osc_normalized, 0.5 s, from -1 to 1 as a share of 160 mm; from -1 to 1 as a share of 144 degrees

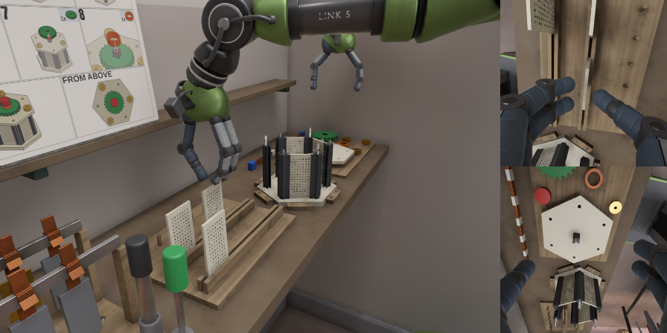R 514 -157 202, -6 20 -98, -96 -28 0, 100, tips 0 -59 145, 12 58 147, -12 57 146. L 500 385 133, -12 7 -99, 99 10 -11, 18, tips 0 18 145, 12 -17 146, -12 -17 147. Base. Camera 134 777 351, 55 -75 -36, -81 -58 -3

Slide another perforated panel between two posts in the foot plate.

[0.000, 0.000, 0.000, 0.000, 0.000, 0.000, -0.58, 0.000, 0.000, 0.000, 0.000, 0.000, 0.000, 0.000, 0.000, 0.000, 0.001, 0.001, -0.087, 0.000, 0.000, 0.003, 0.84, 0.000, -0.025, 0.001, 0.000, 0.023, 0.001, 0.000, 0.032, 0.000, 0.000, 0.000, 0.000]
